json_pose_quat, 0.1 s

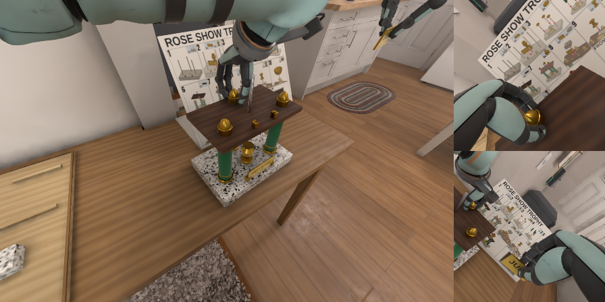R 636 -263 309, 14 10 -98, 79 59 17, 0, tips 12 34 104, 20 44 105, 5 46 105. L 645 -18 189, 0 -1 -100, -76 -65 1, 26, tips 13 -20 104, 20 -58 105, 5 -59 105. Base. Head 0 21. Camera 317 -2 372, 68 0 -74, 0 -100 0
{"right": {"position": [0.636, -0.263, 0.309], "rotation": [0.040, 0.448, 0.890, 0.077], "gripper": 0.000, "thumb": [0.012, 0.034, 0.104], "index": [0.020, 0.044, 0.105], "middle": [0.005, 0.046, 0.105]}, "left": {"position": [0.645, -0.018, 0.189], "rotation": [0.005, 0.908, -0.420, 0.001], "gripper": 0.026, "thumb": [0.013, -0.020, 0.104], "index": [0.020, -0.058, 0.105], "middle": [0.005, -0.059, 0.105]}, "base": [0.000, 0.000, 0.000], "head": [-0.001, 0.374]}

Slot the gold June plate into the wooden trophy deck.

{"right": {"position": [0.636, -0.262, 0.310], "rotation": [0.041, 0.447, 0.890, 0.077], "thumb": [0.014, 0.047, 0.099], "index": [0.018, 0.037, 0.102], "middle": [0.005, 0.039, 0.102]}, "left": {"position": [0.644, -0.019, 0.190], "rotation": [0.000, 0.925, -0.380, -0.001], "thumb": [0.012, -0.020, 0.104], "middle": [0.005, -0.058, 0.105]}}
